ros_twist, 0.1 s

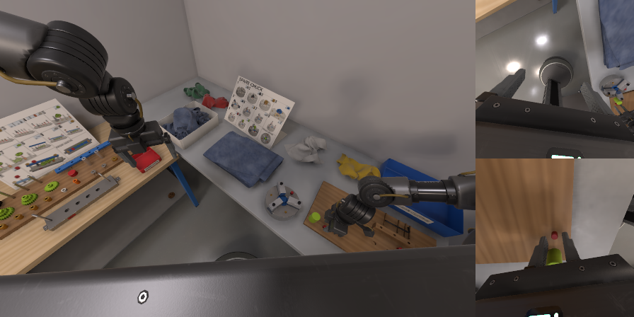R 278 -396 47, 0 0 -100, -87 50 0, 29. L 431 238 369, 0 0 -100, 22 -97 0, 110. Base. Camera 124 -4 761, 60 -3 -80, -6 -100 0

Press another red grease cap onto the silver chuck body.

right_twist: {linear: {x: 0.001, y: -0.003, z: -0.028}, angular: {x: 0.00, y: 0.00, z: 0.00}}
right_gripper: {position: 0.029}
left_twist: {linear: {x: 0.000, y: 0.000, z: 0.000}, angular: {x: 0.00, y: 0.00, z: 0.00}}
left_gripper: {position: 0.110}
cmd_vel: {linear: {x: 0.000, y: 0.000}, angular: {z: 0.00}}
